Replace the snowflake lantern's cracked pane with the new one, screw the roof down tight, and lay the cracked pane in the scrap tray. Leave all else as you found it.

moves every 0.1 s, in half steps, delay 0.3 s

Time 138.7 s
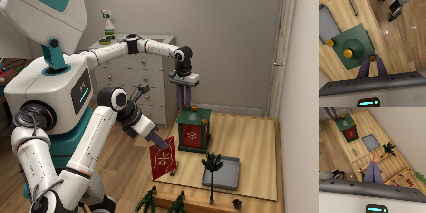C530 R491648444545584531558499418002e428634371 L516685565500600500421500562022e457619611

L498500498500606500511
L498500498500566500500
L498500498500524500500
hold
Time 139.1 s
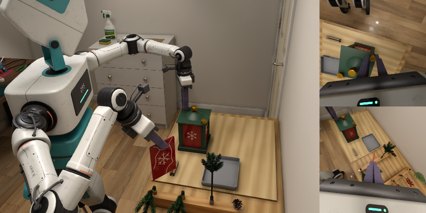C530 R491648444545584531558499418002e428634371 L516685565500600500498500600022e456619611

hold
hold
L500500502500450502500
L500500502500402502500
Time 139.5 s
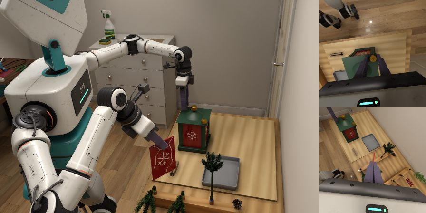C530 R491648444545584531558499418002e428634371 L516685564500600500528500596033e456619611

L502500500500390500500e498494502
Re505506505 L500500500500390500500
L500500500500388500500
L500502502500388500500
